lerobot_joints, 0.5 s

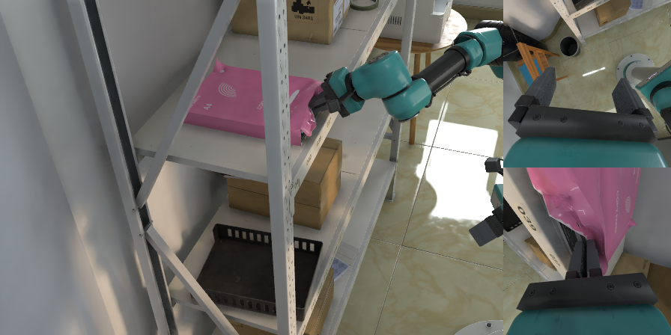R joints -38 40 68 -69 66 -11, 742 23 1344, 75 -32 -58, 53 -22 82, 5. L joints -3 -12 111 -5 54 125, 423 364 1255, 45 -27 -85, -77 -60 -22, 94. Camera 853 1199 2133, 4 -77 -64, -100 1 -7
{"right_j1.pos": -38.4, "right_j2.pos": 40.5, "right_j3.pos": 67.6, "right_j4.pos": -69.4, "right_j5.pos": 66.4, "right_j6.pos": -10.9, "right_grip.pos": 5, "left_j1.pos": -3.1, "left_j2.pos": -12.2, "left_j3.pos": 111.5, "left_j4.pos": -4.6, "left_j5.pos": 54.0, "left_j6.pos": 124.7, "left_grip.pos": 100}

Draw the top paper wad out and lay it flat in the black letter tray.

{"right_j1.pos": -37.0, "right_j2.pos": 37.1, "right_j3.pos": 81.9, "right_j4.pos": -94.2, "right_j5.pos": 62.6, "right_j6.pos": 9.0, "right_grip.pos": 0, "left_j1.pos": -3.1, "left_j2.pos": -12.2, "left_j3.pos": 111.5, "left_j4.pos": -4.6, "left_j5.pos": 54.0, "left_j6.pos": 124.7, "left_grip.pos": 100}
